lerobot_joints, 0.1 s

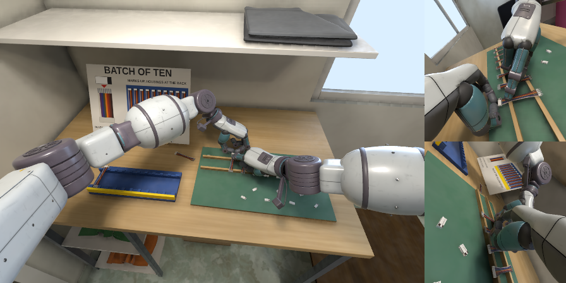R joints 96 58 -107 119 2 -37 55, 666 -154 19, 45 -7 -89, 62 74 26, 0, tips 44 96 117, 40 136 150, 7 50 80. L joints 86 20 -74 70 99 -61 -49, 747 -92 9, -13 -7 -99, -3 100 -7, 0, tips 24 -46 133, 28 -66 136, 8 -54 92. Torso joints 469. Base. Head 0 46. Camera 199 0 631, 70 0 -71, 0 -100 0
{"right_j1.pos": 96.5, "right_j2.pos": 58.0, "right_j3.pos": -107.1, "right_j4.pos": 119.3, "right_j5.pos": 1.8, "right_j6.pos": -36.6, "right_j7.pos": 55.3, "right_grip.pos": 0, "right_thumb_x.pos": 44.0, "right_thumb_y.pos": 96.1, "right_thumb_z.pos": 116.8, "right_index_x.pos": 39.5, "right_index_y.pos": 136.3, "right_index_z.pos": 149.7, "right_middle_x.pos": 7.3, "right_middle_y.pos": 49.6, "right_middle_z.pos": 80.2, "left_j1.pos": 86.0, "left_j2.pos": 19.9, "left_j3.pos": -74.1, "left_j4.pos": 70.2, "left_j5.pos": 98.5, "left_j6.pos": -61.5, "left_j7.pos": -48.8, "left_grip.pos": 0, "left_thumb_x.pos": 24.3, "left_thumb_y.pos": -45.7, "left_thumb_z.pos": 133.5, "left_index_x.pos": 27.6, "left_index_y.pos": -66.3, "left_index_z.pos": 136.0, "left_middle_x.pos": 8.0, "left_middle_y.pos": -54.1, "left_middle_z.pos": 92.5, "t1.pos": 469.0, "forward.pos": 0.0, "left.pos": 0.0, "turn_left.pos": 0.0, "pan.pos": -0.1, "tilt.pos": 45.7}

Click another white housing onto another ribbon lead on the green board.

{"right_j1.pos": 99.0, "right_j2.pos": 55.5, "right_j3.pos": -110.2, "right_j4.pos": 117.9, "right_j5.pos": 7.4, "right_j6.pos": -39.3, "right_j7.pos": 51.4, "right_grip.pos": 0, "right_thumb_x.pos": 44.0, "right_thumb_y.pos": 96.0, "right_thumb_z.pos": 117.0, "right_index_x.pos": 44.3, "right_index_y.pos": 118.3, "right_index_z.pos": 154.6, "right_middle_x.pos": 7.3, "right_middle_y.pos": 49.6, "right_middle_z.pos": 80.1, "left_j1.pos": 86.0, "left_j2.pos": 19.8, "left_j3.pos": -74.0, "left_j4.pos": 69.7, "left_j5.pos": 98.7, "left_j6.pos": -61.6, "left_j7.pos": -49.1, "left_grip.pos": 0, "left_thumb_x.pos": 24.3, "left_thumb_y.pos": -49.7, "left_thumb_z.pos": 133.5, "left_index_x.pos": 27.7, "left_index_y.pos": -65.5, "left_index_z.pos": 135.8, "left_middle_x.pos": 8.0, "left_middle_y.pos": -54.2, "left_middle_z.pos": 92.7, "t1.pos": 468.1, "forward.pos": 0.1, "left.pos": 0.1, "turn_left.pos": 0.0, "pan.pos": 0.0, "tilt.pos": 45.7}
